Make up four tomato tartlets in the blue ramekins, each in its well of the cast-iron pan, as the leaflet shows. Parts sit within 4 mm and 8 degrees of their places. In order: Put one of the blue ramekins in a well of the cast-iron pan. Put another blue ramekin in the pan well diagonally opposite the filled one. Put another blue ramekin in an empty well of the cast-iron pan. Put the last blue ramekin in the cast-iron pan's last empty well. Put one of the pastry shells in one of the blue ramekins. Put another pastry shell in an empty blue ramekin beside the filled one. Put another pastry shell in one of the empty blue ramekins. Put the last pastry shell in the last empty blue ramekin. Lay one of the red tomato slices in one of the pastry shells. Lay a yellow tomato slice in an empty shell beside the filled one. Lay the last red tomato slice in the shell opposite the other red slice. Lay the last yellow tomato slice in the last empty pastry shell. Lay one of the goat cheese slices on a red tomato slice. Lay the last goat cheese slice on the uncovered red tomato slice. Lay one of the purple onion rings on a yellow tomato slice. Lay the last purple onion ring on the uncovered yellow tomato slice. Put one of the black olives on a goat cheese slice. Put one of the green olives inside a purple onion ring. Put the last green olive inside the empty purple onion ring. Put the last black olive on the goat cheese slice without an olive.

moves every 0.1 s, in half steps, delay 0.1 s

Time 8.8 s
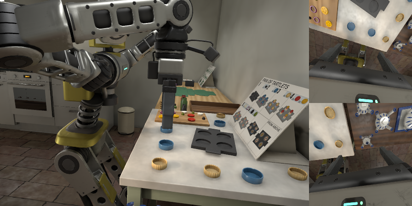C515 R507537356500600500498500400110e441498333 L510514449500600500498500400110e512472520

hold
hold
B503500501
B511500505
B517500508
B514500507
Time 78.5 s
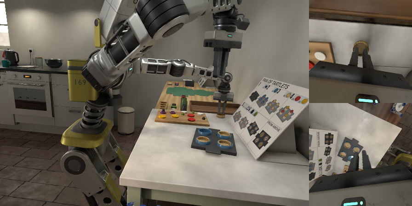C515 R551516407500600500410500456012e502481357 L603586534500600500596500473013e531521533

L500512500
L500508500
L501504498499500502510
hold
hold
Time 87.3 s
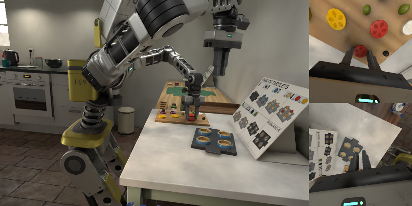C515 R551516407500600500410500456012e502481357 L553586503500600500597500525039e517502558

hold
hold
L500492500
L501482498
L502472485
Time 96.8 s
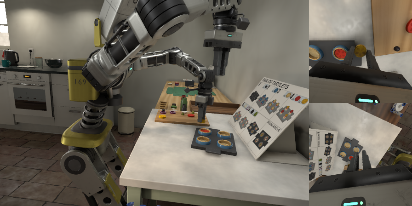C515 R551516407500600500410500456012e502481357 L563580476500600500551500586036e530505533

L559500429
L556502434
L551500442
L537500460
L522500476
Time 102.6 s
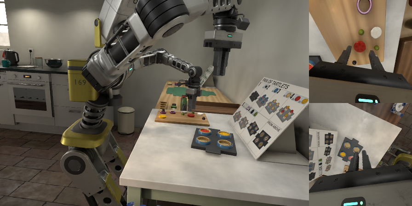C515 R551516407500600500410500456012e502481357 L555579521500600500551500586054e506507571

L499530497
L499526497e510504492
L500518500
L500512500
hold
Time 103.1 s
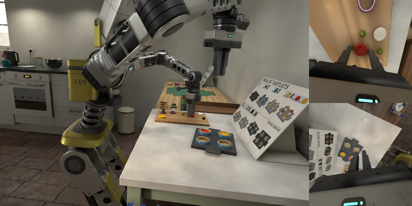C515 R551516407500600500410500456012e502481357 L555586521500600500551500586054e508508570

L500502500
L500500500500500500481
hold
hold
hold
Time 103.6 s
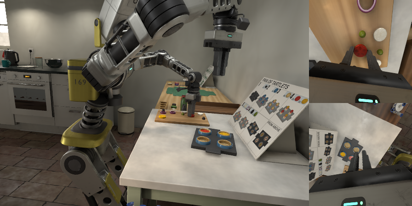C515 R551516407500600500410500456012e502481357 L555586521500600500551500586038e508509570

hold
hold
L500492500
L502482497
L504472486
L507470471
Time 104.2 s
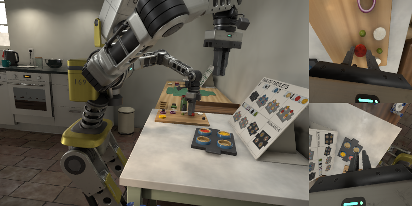C515 R551516407500600500410500456012e502481357 L555584520500600500551500586036e507508570

L510476447
L513488428
L518496412
L521498404e554488425
L521500400e552490417
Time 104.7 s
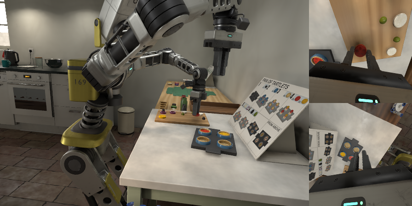C515 R551516407500600500410500456012e502481357 L560580499500600500551500586036e519505556

L519500399e547500418
L518500400
L520500401
L521502400
L519502399
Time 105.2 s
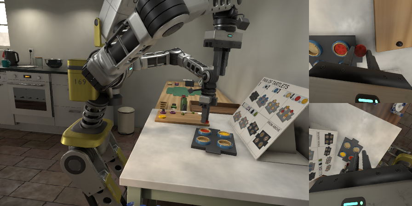C515 R551516407500600500410500456012e502481357 L565580472500600500551500586036e530506532

L518500400
L520500401
L520500401
L520500401
L518500412
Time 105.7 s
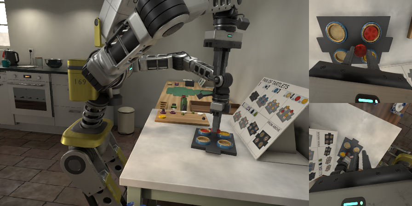C515 R551516407500600500410500456012e502481357 L570580445499600500551500586036e532511504

L515500424
L513500446
L508500465
L505500484
L503500492
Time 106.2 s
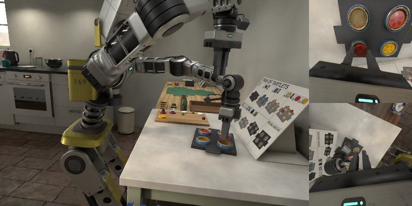C515 R551516407500600500410500456012e502481357 L573580432500600500551500586036e529515489

hold
hold
hold
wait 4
L500508500
L501516498
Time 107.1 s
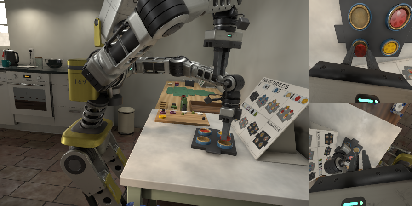C515 R551516407500600500410500456012e502481357 L573580431500600500551500586036e528516487

L501516498
L501512498
L500510500
L500508500
L500504500
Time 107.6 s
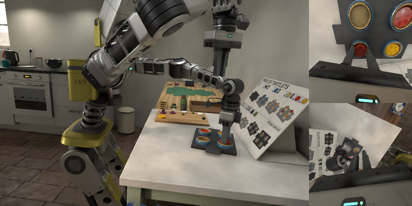C515 R551516407500600500410500456012e502481357 L573584431500600500551500586036e528518486

L500502500
L500502500
hold
hold
hold
L500500500500500500512
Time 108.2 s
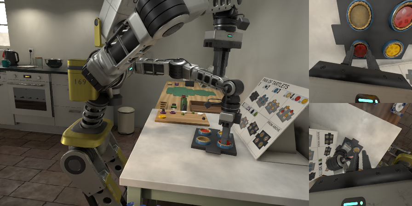C515 R551516407500600500410500456012e502481357 L573584431500600500551500586036e528519486

hold
hold
hold
L500496500
L500488500
L496480507502498501500
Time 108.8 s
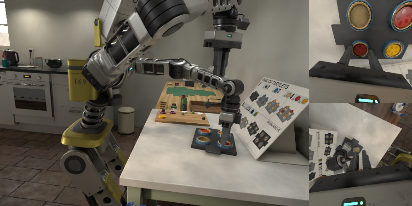C515 R551516407500600500410500456012e502481357 L573584431500600500551500586048e528518486

L484478521502496504500
L472482537503496507506
L461488554505494508500
L449496565505492508500
L444500573504492509500e512470586
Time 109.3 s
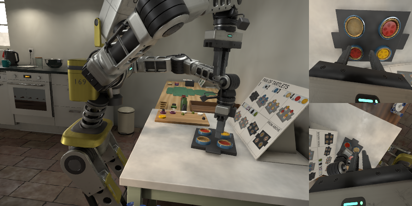C515 R551516407500600500410500456012e502481357 L568579438496600502548500588054e531513497

L443500575504494509500
L443498575504494509500
L441500574505494510500
L443500575505492510500
L443500575505492510500
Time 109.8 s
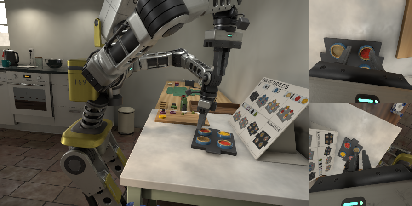C515 R551516407500600500410500456012e502481357 L552579458489599505542500591054e532506520

L442500577505494510500
L442500577504494509500
L443500575504494509500
L443500575504492509500
L443502575505492510500
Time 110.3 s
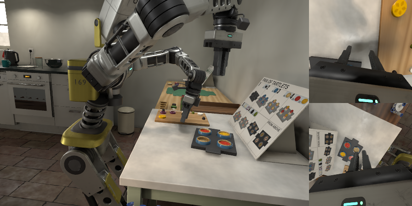C515 R551516407500600500410500456012e502481357 L535579481480598507536500593054e525503545

L445502576505494510500
L445500576504494509500
L445498572504494509500e455496564
L447500568504494509500
L456500558504494509500
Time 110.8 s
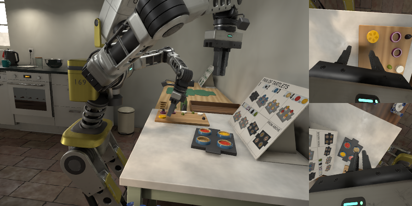C515 R551516407500600500410500456012e502481357 L520579501471595509530500596054e514503563

L470500540503496507500
L481500523502498504500
L491500511
L497500505
hold
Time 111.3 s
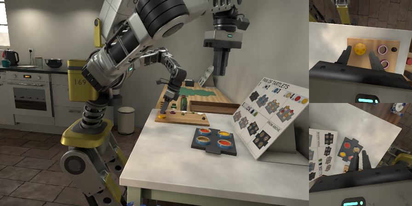C515 R551516407500600500410500456012e502481357 L514579509467594509527500596054e509504568

hold
hold
L499514502
L499528502
L497530501
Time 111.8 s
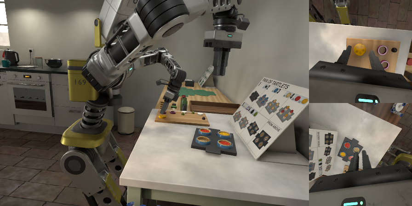C515 R551516407500600500410500456012e502481357 L513582509467594510527500596054e509506568

L498526499
L500518500
L500512500
L500506500
L500504500
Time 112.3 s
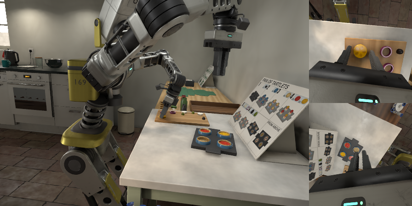C515 R551516407500600500410500456012e502481357 L513586509467594510527500596054e510508568

hold
L500500500500500500481
hold
hold
hold
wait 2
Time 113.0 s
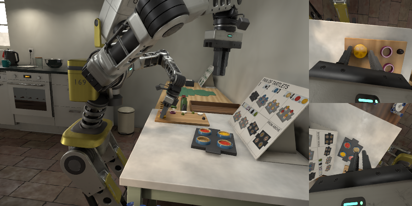C515 R551516407500600500410500456012e502481357 L513586509467594510527500596039e510508568

hold
hold
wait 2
L500492500
L501482498500498500500
L507472488500490500500
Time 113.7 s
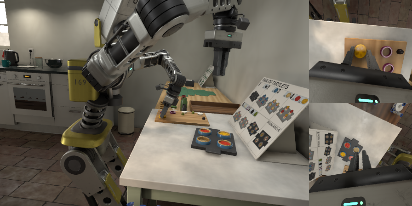C515 R551516407500600500410500456012e502481357 L513586509467594510527500596035e510508568

L514468474499482502500
L526476452500478500500e525484471
L536488435500474500500e540486452
L544496419500472500500e548490438
L550500411500470500500
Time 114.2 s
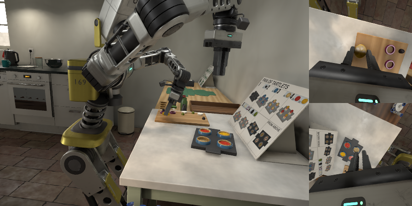C515 R551516407500600500410500456012e502481357 L519580500466594504510500599035e515504562

L550500406500470500500
L552500407498472499500
L552500407498472499500
L552502407500470500500
L551502404500470500500
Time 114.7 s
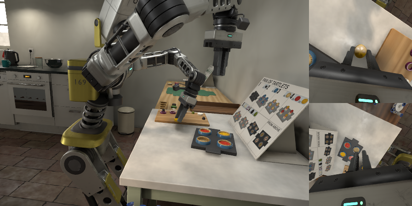C515 R551516407500600500410500456012e502481357 L532579475466594495483500599035e527505542

L553500406498472499500
L552500407498472499500
L551502409499472497500
L545502417499472497500
L539500430498474499500
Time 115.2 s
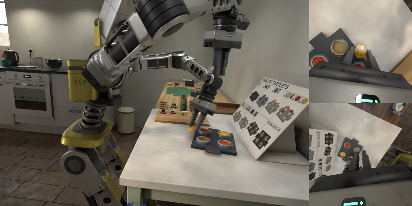C515 R551516407500600500410500456012e502481357 L547580447469594485455499589035e533510515

L530500453500480500500
L518502471500488500500
L510500485499494497500
L504500493499496497500
hold
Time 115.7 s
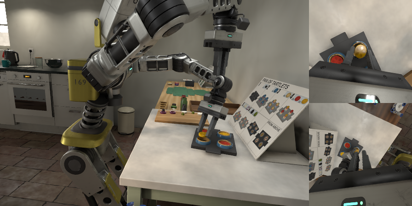C515 R551516407500600500410500456012e502481357 L553580437471594481443500582035e533512508

hold
hold
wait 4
L502506501
L502512501
L500514500
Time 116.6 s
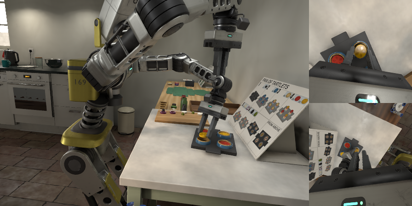C515 R551516407500600500410500456012e502481357 L553581437472594481443500582035e533512508

L500510500
L500508500
L500506500
L500504500
L500502500
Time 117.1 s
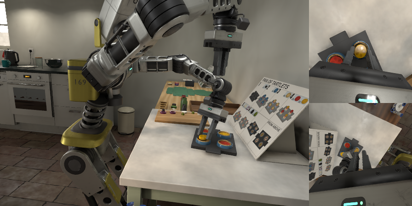C515 R551516407500600500410500456012e502481357 L553583437472594481443500582035e533514508

hold
L500502500
hold
L500500500
hold
hold
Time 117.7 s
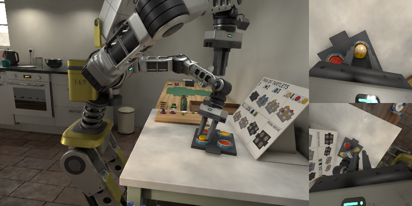C515 R551516407500600500410500456012e502481357 L553583437472594481443500582035e533514508

L500500500500500500512
hold
hold
hold
L500494500
L500486500
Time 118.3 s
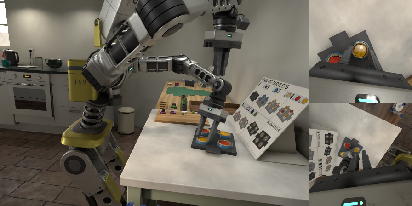C515 R551516407500600500410500456012e502481357 L553583437472594481443500582047e533514508

L502480508501502498500
L505480527502504497500
L508482548503506495500
L512490567504506493500
L517498582505506492500
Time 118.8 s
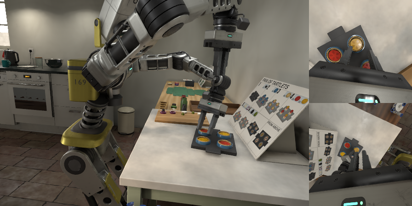C515 R551516407500600500410500456012e502481357 L555579446475595484446500584047e533509516

L518500594505508492500e492474566
L518500602507508493500e488478568
L520500603505508492500
L520502603505508492500
L520500603505508492500
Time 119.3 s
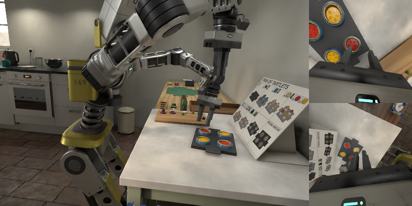C515 R551516407500600500410500456012e502481357 L560579471482598489452501588047e530505531

L518500602505508492500
L518500602505508492500
L518502602505508492500
L520502603505506492500
L520500603505506492500
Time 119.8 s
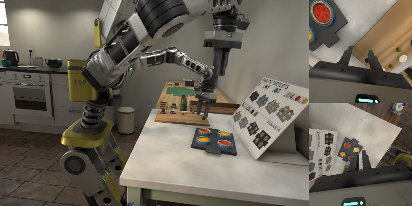C515 R551516407500600500410500456012e502481357 L565579501490599495459500591047e521504552

L520500603504508490500e466496550
L519500597504508490500
L517500589505508492500
L513500570505506492500
L509500549503504495500
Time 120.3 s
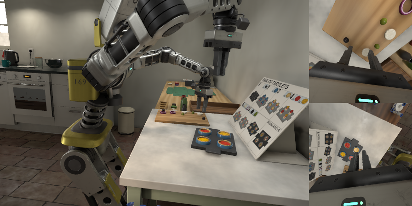C515 R551516407500600500410500456012e502481357 L570579525497600499465500594047e514504562

L505500529502502497500
L502502515
L501500506
L502500501
hold
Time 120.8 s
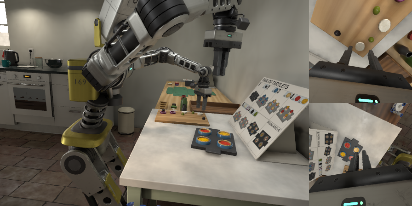C515 R551516407500600500410500456012e502481357 L571579530499600500466500594047e511504566

hold
L500514500
L501528498
L501530498
L500526500
L500518500
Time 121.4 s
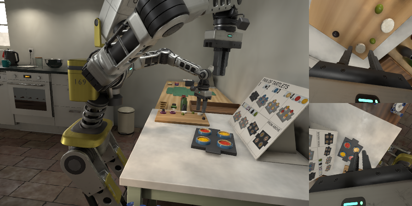C515 R551516407500600500410500456012e502481357 L571584530499600500466499594047e513507565

L500512500
L500506500
L500504500
L500502500500502500482
hold
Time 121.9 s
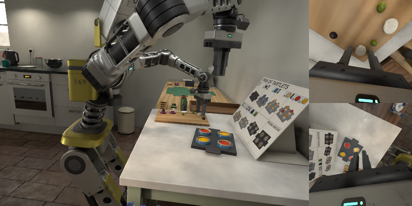C515 R551516407500600500410500456012e502481357 L571587530499600500466500594045e513508565

hold
hold
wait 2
L500490500
L499480497
L497472486
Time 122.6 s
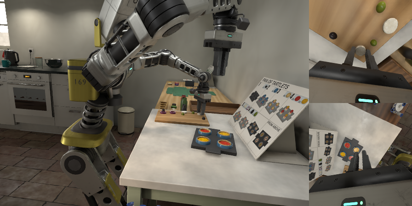C515 R551516407500600500410500456012e502481357 L571586530499600500467500594031e513507565

L495470471
L492476445e512482481
L488488426e522482469
L486496410e527484461
L485498400
